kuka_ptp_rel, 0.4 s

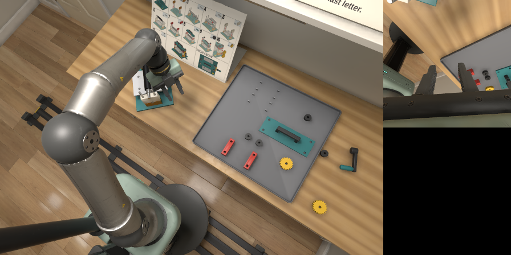R joints -34 25 -15 97 -8 75 -40, 481 133 190, -16 -31 -94, 89 -45 0, 38. Torso joints 468. Base. Camera 267 -207 958, 17 27 -95, 54 -83 -14

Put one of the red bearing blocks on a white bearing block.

PTP_REL {A1 5.96, A2 -4.10, A3 -1.76, A4 13.03, A5 -8.76, A6 -11.80, A7 -12.22}
GRIP(84.4)
